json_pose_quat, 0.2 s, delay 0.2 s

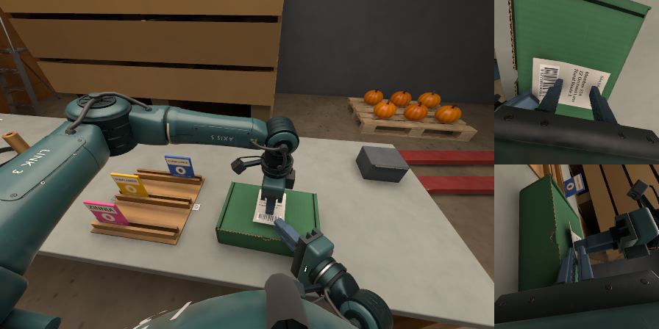R 365 -27 82, 76 64 -15, 20 -1 98, 6. L 436 -2 81, 3 0 -100, 100 -5 3, 46. Base. Head 9 41. Camera 111 13 491, 74 11 -66, 15 -99 0
{"right": {"position": [0.365, -0.027, 0.082], "rotation": [0.235, 0.365, 0.664, 0.609], "gripper": 0.006}, "left": {"position": [0.436, -0.002, 0.081], "rotation": [0.009, 0.724, 0.690, 0.012], "gripper": 0.046}, "base": [0.000, 0.000, 0.000], "head": [0.151, 0.720]}

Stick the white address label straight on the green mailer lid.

{"right": {"position": [0.364, -0.027, 0.087], "rotation": [0.233, 0.366, 0.663, 0.610], "gripper": 0.014}, "left": {"position": [0.437, -0.002, 0.073], "rotation": [0.009, 0.723, 0.690, 0.013]}, "head": [0.150, 0.718]}
